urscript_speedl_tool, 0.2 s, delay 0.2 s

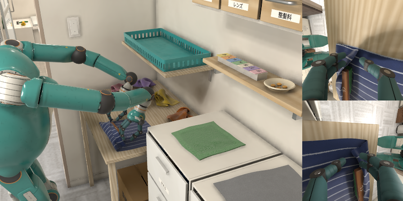R -135 827 1310, -42 89 -19, -82 -46 -34, 32, tips 0 -25 145, 12 24 147, -12 24 147. L -224 829 1517, -43 89 -19, 82 47 34, 32, tips 0 25 146, 12 -24 146, -12 -24 147. Base. Camera 868, -1 43 90, 100 3 0

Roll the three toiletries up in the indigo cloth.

speedl(in_tool([0.000, 0.000, 0.000, 0.00, 0.00, 0.00]), a=5) # right
rq_move(186) # right
set_thumb([0.000, 0.000, 0.000]) # right
set_index([0.000, 0.000, 0.000]) # right
set_middle([0.000, 0.000, 0.000]) # right
speedl(in_tool([0.000, 0.000, 0.000, 0.00, 0.00, 0.00]), a=5) # left
rq_move(186) # left
set_thumb([0.000, 0.000, 0.000]) # left
set_index([0.000, 0.000, 0.000]) # left
set_middle([0.000, 0.000, 0.000]) # left
set_base([0.000, 0.000, 0.00])
